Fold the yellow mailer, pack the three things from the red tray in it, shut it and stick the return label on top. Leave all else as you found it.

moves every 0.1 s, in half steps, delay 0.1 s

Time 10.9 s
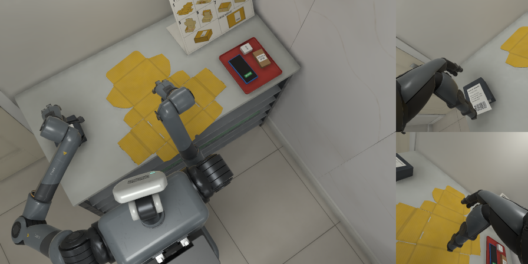C570 R480826396499600500446500584096t517487622i529606624m506607625r482607621e519849330 L385834376501600500553499415096t517513622i529394623m506393625r482393621e373820275

hold
B499500502
B496500508
B493500518
B489500528
L498498495 B485499536
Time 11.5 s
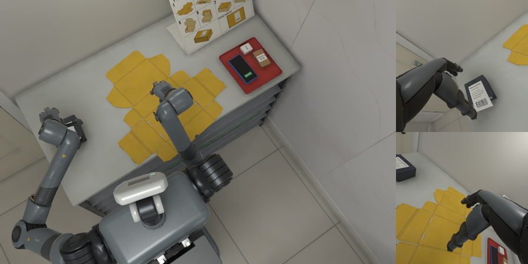C570 R478826394499600499444500583096t517487622i529606624m506607625r482607621e518849329 L383834371501600499556499417096t517513622i529394623m506393625r482393621e374820271

R497498496 B481499543
B478499550
B476499556
B473498562
B471498568
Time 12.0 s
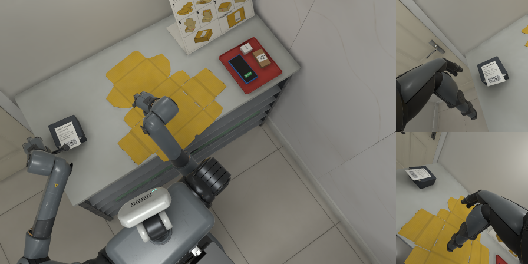C570 R462826381499600499430500571096t517487622i529606624m506607625r482607621e514849326 L372834341501600500570499428096t517513622i529394623m506393625r482393621e381820244

B468498572
L502498496 B467498575
R501500498 B465497579
B465497583
L501500498 B464497583
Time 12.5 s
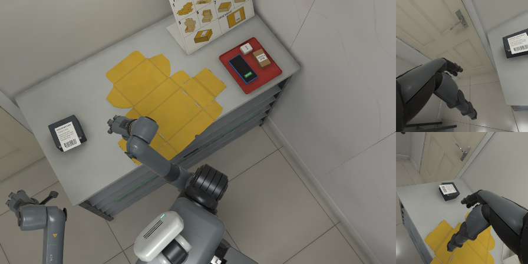C570 R443826356500600499413500549096t517487622i529606624m506607625r482607621e509849318 L368834293501600500587499451096t517513622i529394623m506393625r482393621e403820203

B464497582
B464497581
B464497581
B465497578
B467497574
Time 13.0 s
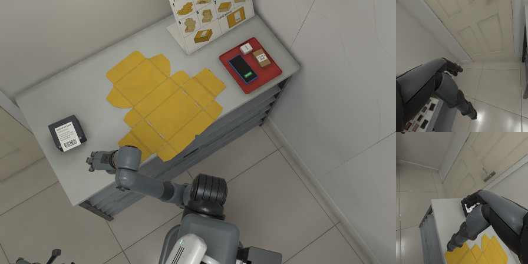C570 R431826324500600499402500519096t517487622i529606624m506607625r482607621e505849308 L380834241501600500598499480096t517513622i529394623m506393625r482393621e441820165

L499500502 B469497571
B471498565
L498500504 B474498559
R501500503 B477498553
B479498548
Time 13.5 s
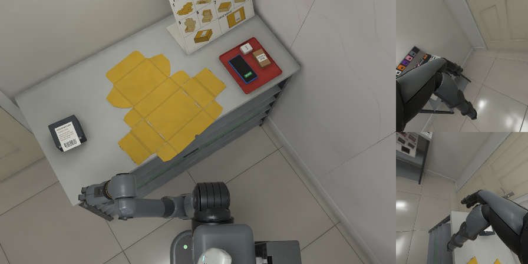C570 R429826296500600499400500494096t517487622i529606623m506607625r482607621e505849299 L400834203501600501600499505096t517513622i529394623m506393625r482393621e479820145

R499500502 B482499539
R499500502 L499500502 B486499531
B490499524
B493499518
R496502503 L496502503
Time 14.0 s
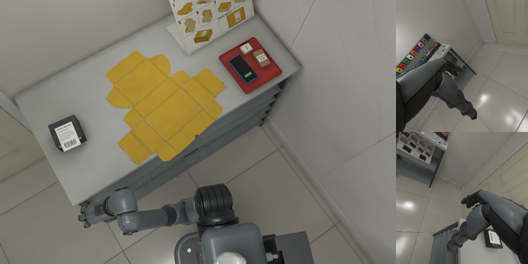C570 R431826283500600499402500482096t517487622i529606623m506607625r482607621e506849294 L414834187500600500598499517096t517513622i529394623m506393625r482393621e502820138

R499500502 B497499498
B492499486
B484499472
R507498503 L505496504 B476500457
L506494505 B469501443
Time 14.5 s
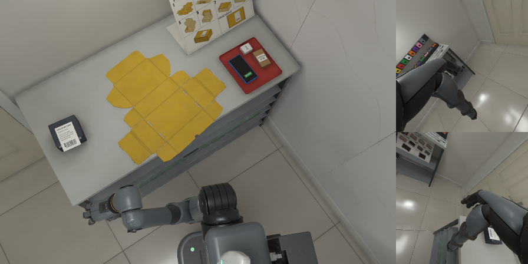C570 R437826288501600499401500485096t517487622i529606623m506607625r482607621e511849296 L416835192501600501599499514096t517513622i529394623m506393625r482393621e505820140

R506498505 B464502431
L503498504 B459503423
R501500503 L499500502 B456503417
L502498501 B454504415
B453504414
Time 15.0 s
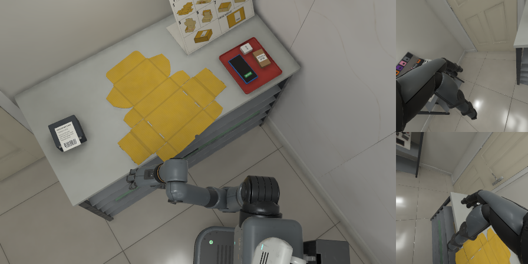C570 R473826317500600499400500509096t517487622i529606623m506607625r482607621e544849305 L429834229501600500599499490096t517513622i529394623m506393625r482393621e502820155

B452505415
B454504420
B458504427
B463504436
R495500497 B467503445
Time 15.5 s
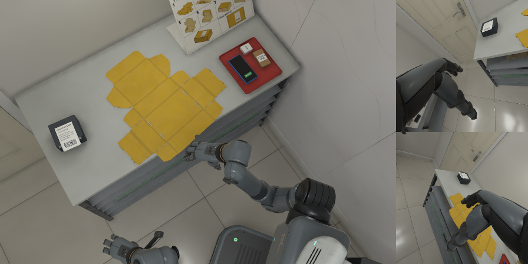C570 R522826337499600499407500537096t517487622i529606623m506607625r482607621e587849306 L456834266501600500592499462096t517513622i529394623m506393625r482393621e504820174

R495500497 L495502497 B473503457
L497502496 B480502470
R496500498 L497502496 B488502482
R494502499 L495502497 B496502494
B506502495
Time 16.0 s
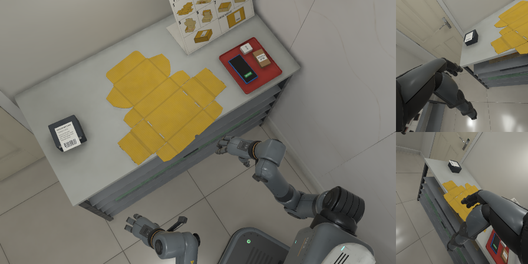C570 R546826341499600499413500549096t517487622i529606623m506607625r482607621e610849301 L471834278500600500587500450096t517513622i529394623m506393625r482393621e507820184

R493502501 B516501486
B527501472
R497502505 L497504507 B537500458
B546499449
R499504506 B553498441
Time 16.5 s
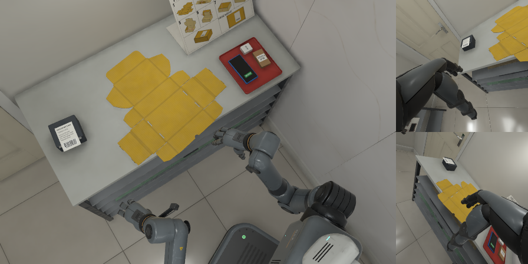C570 R542826351499600500417500555096t517487622i529606623m506607625r482607621e604849306 L462834294501600500583500444096t517513622i529394623m506393625r482393621e496820194

B559497436
L501500503 B564496432
B567495430
B569495429
B569495431
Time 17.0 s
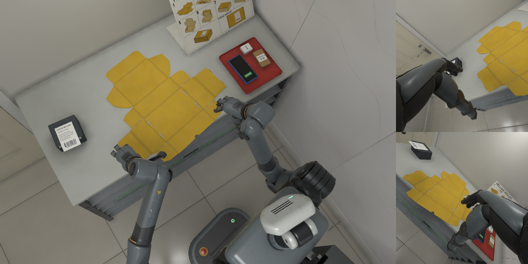C570 R543826383500600500431500573096t517487622i529606623m506607625r482607621e594849324 L453834345501600500568499427096t517513622i529394623m506393625r482393621e464820238

B566495434
B561495439
B556496446
B550496454
B541497463
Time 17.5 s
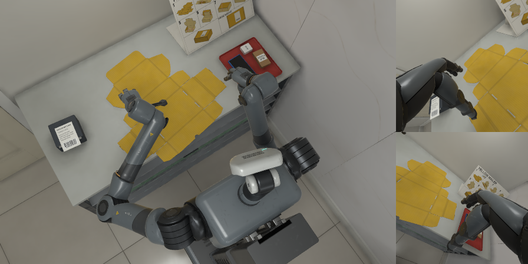C570 R552826413499600499449500586096t517487622i529606623m506607625r482607621e588849344 L455834397501600499550499413096t517513622i529394623m506393625r482393621e441820292

B531498472
L501496494 B521498484
R499496493 L498496490 B510498493
hold
hold
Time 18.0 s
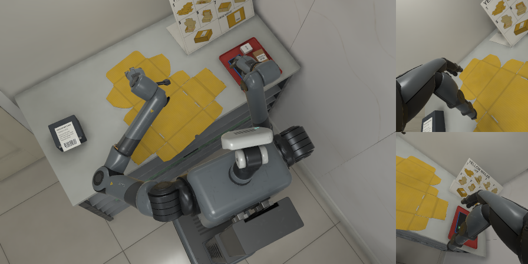C570 R556827424499600499456500590096t517487622i529606623m506607625r482607621e586849354 L458834415501600499543499410096t517513622i529394623m506393625r482393621e435820316

hold
L501500503
hold
hold
hold
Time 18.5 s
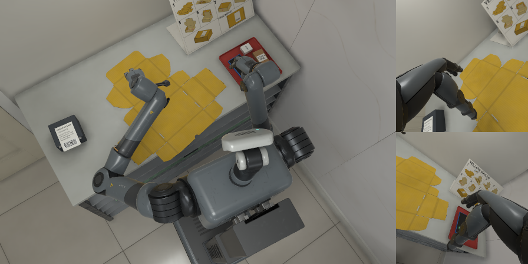C570 R555826424499600500456500590096t517487622i529606623m506607625r482607621e586849354 L458834415501600499543499410096t517513622i529394623m506393625r482393621e435820315

hold
hold
R474528523510496507500t500501500i500499500m500499500r500499500e541504484 L480536486505500503500t500499500i500501500m500501500r500501500 B500500500
R447556548518492513500t500506502i499494501m500493500r501493500e580504471 L460572472511502505500t500494502i499506501m500507500r501507500
R435570554522490515500t500511502i499489501m500488500r501488500e588498473 L452588462513502506500t500489502i499511501m500512500r501512500
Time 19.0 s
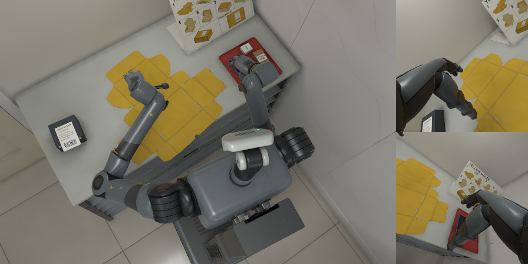C570 R552830427496600504455495589096t517488622i529605624m506606625r482606621e590849353 L456839413499600502543502410096t517512622i529395624m506394625r482394621e435821313

R434568551524488515500t500514501i499486501m500488500r501489500e555496473 L452584462513502506500t500485501i499514501m500512500r501512500
R434570551523488517500t500513500i499488500m500488500r501489500e521502470 L453586463513502506500t500487500i499513500m500512500r501512500
R434570555523490517500t500510500i499488500m500488500r501488500e504502478 L452586466513502506500t500491499i499512500m500512500r501512500
R434572557525490516500t500510500i499489500m500488500r501488500e515498496 L452588466513502506500t500490500i499511500m500512500r501512500
R434570555525488516500t500513500i499488500m500488500r501488500e511498505 L453588465513502506500t500487500i499512500m500512500r501512500
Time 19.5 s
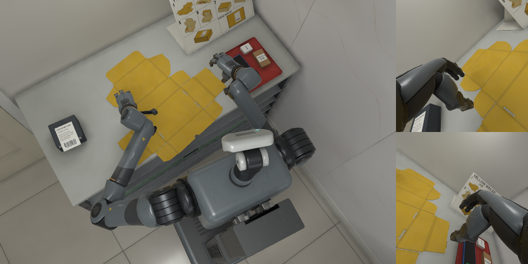C570 R534848442482596523449471581064t517506624i527585625m506587625r484587621e601849347 L442862404494599514541515410063t517494623i527415625m506413625r484413621e435826289

R437572554523488517500t500511500i499488500m500488500r501488500e492500507 L453586465514502507500t500487500i499512500m500512500r501512500
R436570556523490517500t500510500i500495500m500493500r501493500 L456578466513502506500t500490500i500505500m500507500r500505500
R436570556525490516500t500502500i500495500m500495500r500495500 L473550478507500503500t500498500i500504500m500505500r500505500
R434572555525490516500t500502500i500498500m500497500r500497500e475496535 L490520493t500498500m500503500r500503500
R436572556523490517500m500499500 Li500502500m500501500
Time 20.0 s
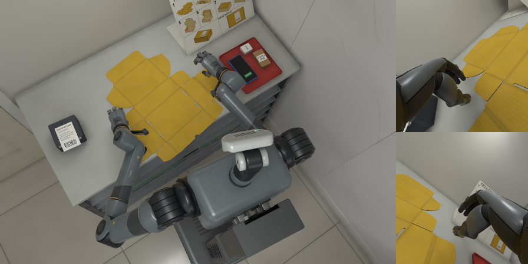C570 R516866457466585540447448567038t517519624i526573625m506574625r485574621e598849351 L432880396490597523539525411037t517481624i526427625m506426625r485426621e440829274

R441566554522490515500t500508498i500495499m500498499 Lt500492499i500506499m500502499
R462540533515494509500t500501500i500499500m500499500 Lt500499500i500501500m500501500
R486514511t500506499i500497500m500498500 Lt500495499i500503499m500503499
Rt500499500i500502500m500500501 Lt500502500i500497500m500500501
Rt500499500
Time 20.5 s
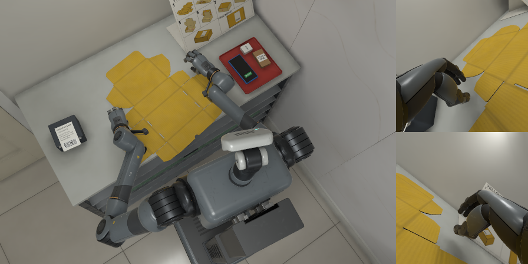C570 R505877466457576548448436556030t517524623i526569625m506571624r485572621e591847359 L432880397490597523539525412029t517476623i526431624m506429624r485428621e440829274

hold
hold
R497502501
L499500502
R499500502
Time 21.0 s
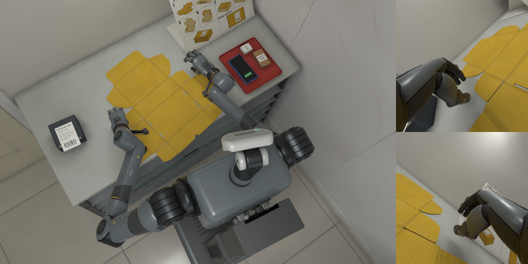C570 R505877466457576548448436556033t517522623i526571624m506572625r485572621e590847359 L432880397490597523539525412033t517478623i526428624m506428625r485428621e440829274

L500500500
hold
hold
R498528499499498502500 L498530499
R497556501 L497558501
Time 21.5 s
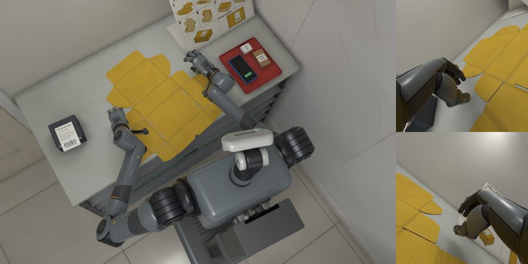C570 R505878467456576548449435556033t517522623i526571624m506572625r485572621e590847359 L432880397490597523539526412033t517478623i526428624m506428625r485428621e440829275

R498556504 L500558500
R497536501 L500538500
R499516497 L500518500
hold
R499506502t500497501 Lt500502501
